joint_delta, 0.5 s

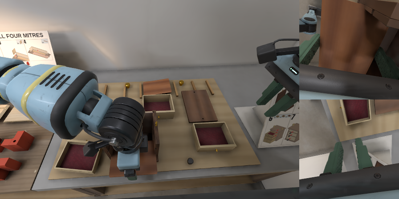R joints 150 67 -106 129 110 -95 -30, 369 -296 256, -1 0 -100, 100 1 -1, 24. L joints 121 19 -105 127 -94 76 19, 322 38 86, 0 0 -100, 100 1 0, 99. Torso joints 415. Base. Head -3 50. Camera 186 -4 518, 64 -3 -77, -5 -100 0

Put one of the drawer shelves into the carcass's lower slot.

L501498499503494501506511 B500500500 E500500
